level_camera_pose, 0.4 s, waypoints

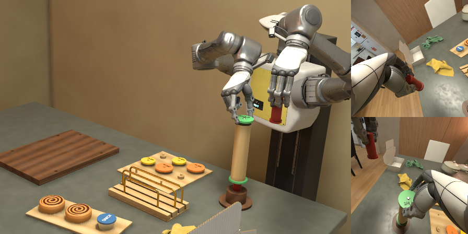R 239 524 1492, 27 91 -30, -74 0 -67, 34, tips 13 15 134, 16 82 135, 7 48 68, -11 47 60. L 300 408 1319, 0 100 0, 45 0 89, 21, tips 15 -32 134, 25 -69 136, 7 -68 135, -11 -63 132. Base. Camera 822, 2 34 94, 100 -5 0
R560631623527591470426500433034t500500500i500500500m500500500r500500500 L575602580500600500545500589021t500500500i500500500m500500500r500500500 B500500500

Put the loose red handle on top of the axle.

R560634623527591470426500433019t498515498i501486498r500499500 L575602580500600500545500589006t500487496i498508498m500505498
